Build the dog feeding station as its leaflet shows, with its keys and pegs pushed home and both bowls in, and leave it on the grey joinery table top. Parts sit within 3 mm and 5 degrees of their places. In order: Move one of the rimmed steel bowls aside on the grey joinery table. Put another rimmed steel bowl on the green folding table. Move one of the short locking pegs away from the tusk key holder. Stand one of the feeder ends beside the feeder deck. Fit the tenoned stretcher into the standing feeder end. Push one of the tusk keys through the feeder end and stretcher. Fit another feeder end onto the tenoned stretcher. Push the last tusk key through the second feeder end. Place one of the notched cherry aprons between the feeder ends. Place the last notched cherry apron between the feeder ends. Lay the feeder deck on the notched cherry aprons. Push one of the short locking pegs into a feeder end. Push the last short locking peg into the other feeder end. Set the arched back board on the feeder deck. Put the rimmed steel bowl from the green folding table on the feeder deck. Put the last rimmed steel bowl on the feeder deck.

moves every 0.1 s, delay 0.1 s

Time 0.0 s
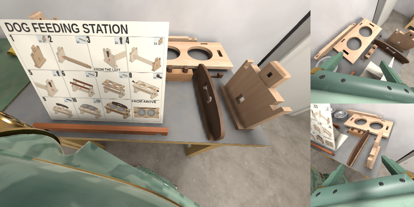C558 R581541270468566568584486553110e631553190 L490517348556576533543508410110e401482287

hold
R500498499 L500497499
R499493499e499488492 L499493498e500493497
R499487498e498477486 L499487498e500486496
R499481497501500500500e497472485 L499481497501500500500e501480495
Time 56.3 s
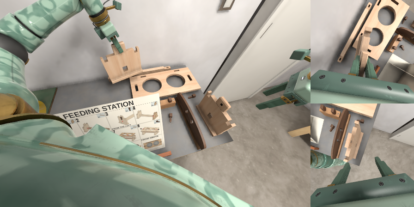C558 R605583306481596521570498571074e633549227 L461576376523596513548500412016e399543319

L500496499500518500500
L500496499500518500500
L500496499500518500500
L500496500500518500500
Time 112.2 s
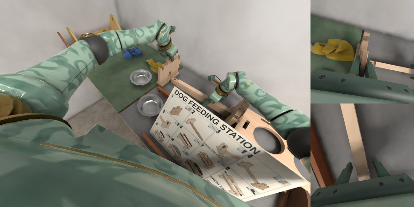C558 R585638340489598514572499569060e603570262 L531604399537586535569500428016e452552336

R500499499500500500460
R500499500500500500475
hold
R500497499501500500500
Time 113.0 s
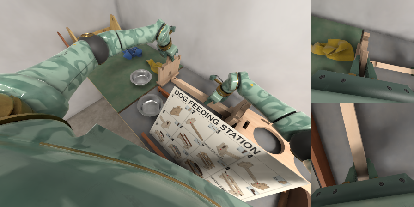C558 R585637339485598516573499569026e604571261 L531604399537586535569500428016e452552336

R500494499502499502500
R500494499
R500495499501500501500
hold
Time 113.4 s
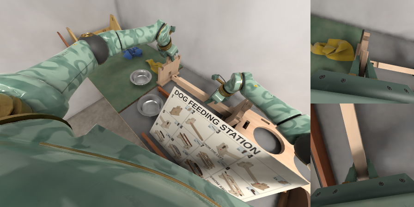C558 R585636339483597519572499569026e606571258 L531604399537586535569500428016e452552336

hold
L501499497
L503500495
L505501493
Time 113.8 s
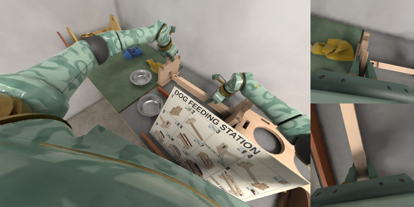C558 R585636339482597519572499569026e607571258 L531604398537586535569500428016e452552336

L506501493
L507501492
L507500492
L505499492
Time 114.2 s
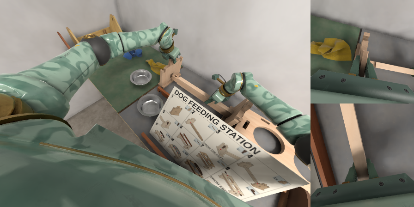C558 R585636339482597519572499569026e607571258 L534606396537586535569500428016e453553336

L505498492
L505498493
L507498492
L509498490
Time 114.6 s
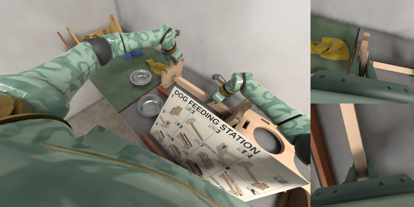C558 R585636339482596519572499569026e607571258 L536606393536586535569500428016e454553336

L510498488
L510498487
L511498487
L510498488
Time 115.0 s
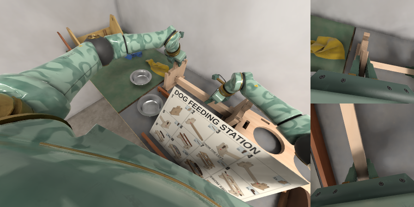C558 R585636339483597519572499569026e607571258 L541606388537586535569500428016e456553336

L509498489
L506498492
L504498494
hold
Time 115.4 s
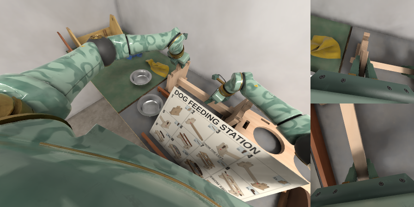C558 R585636339483597519572499569026e607571258 L545606385537586535569500428016e458553335

hold
R500498499
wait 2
L500499498499500499500
L501499498498499499500
hold
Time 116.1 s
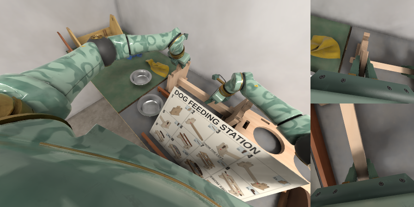C558 R585636339483597519572499569026e607571258 L545606384537586535569500428016e458553335

hold
hold
L501499497
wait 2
R499498500500500500522 L502501497498501499522
hold
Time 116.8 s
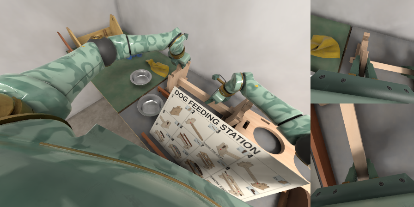C558 R586636339483597519572499569026e607571258 L545606384537586535570500428016e459553335

hold
hold
hold
hold
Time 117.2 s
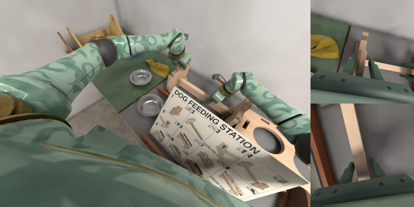C558 R585635340483597519572499569048e607571259 L546606384538586534569498427038e459553335

hold
R500499499
R501495498 L498496498
R502489497 L496490496
R503480496 L493482493
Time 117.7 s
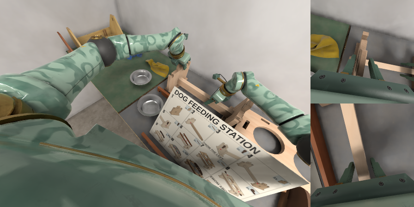C558 R586634339483597519572499569048e607570258 L545605383538586533569498427038e458553335

R505472494 L490475490
R505464494 L489470489
R504458495 L491466491
R502454497 L494467494
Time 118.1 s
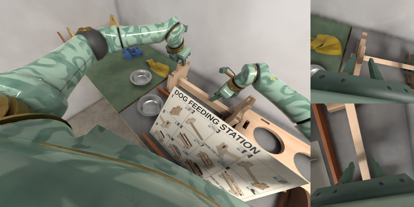C558 R588621337483597519572499569048e612565256 L541594380538586534569498428038e452548337

R501451499 L498474497
R500452499 L500482499
R500456499 L500489500
R499462500 L500495500
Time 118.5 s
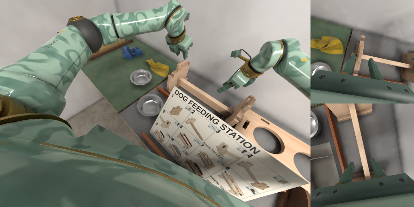C558 R588600337483597520573499569048e617554256 L540584379538586533569498428038e450542338

R500471500
R500482500
R500490499
R499495499
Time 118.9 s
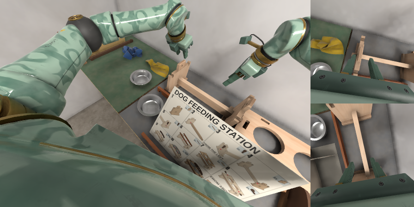C558 R588589337483597519573499569048e617547257 L540583379538586533569498428038e451541338

hold
R500499500
hold
hold
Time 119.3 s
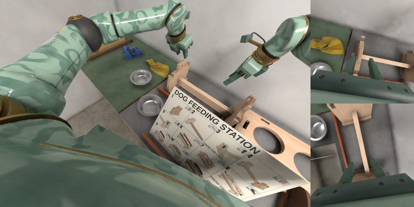C558 R588588337482597519573499569048e617546257 L540583379538586533569498428038e451541338

B500500498
B500500492
B500500482
L500499499 B500500472
